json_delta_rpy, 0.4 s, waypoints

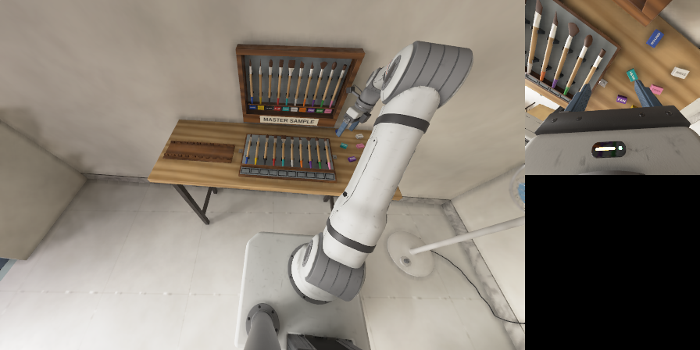R 629 -173 108, -4 16 -99, 61 -78 -15, 81. Base. Camera -5 155 655, 55 4 -83, 8 -100 0

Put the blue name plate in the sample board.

{"arm": {"position": {"x": 66.8, "y": -31.2, "z": -30.1}, "rotation": {"roll": -1.0, "pitch": -8.9, "yaw": 40.4}}, "base": {"forward": 0.1, "left": 0.0, "turn_left": 0.0}}
